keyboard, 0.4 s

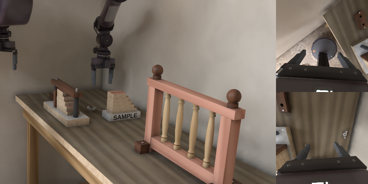R -147 419 1835, 0 100 -1, 80 1 61, 83. L -611 361 1767, 0 100 0, 99 0 -12, 110. Base. Camera 540, 2 24 97, 100 -7 0

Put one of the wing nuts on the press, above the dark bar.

R> d65 f44 w49 q1
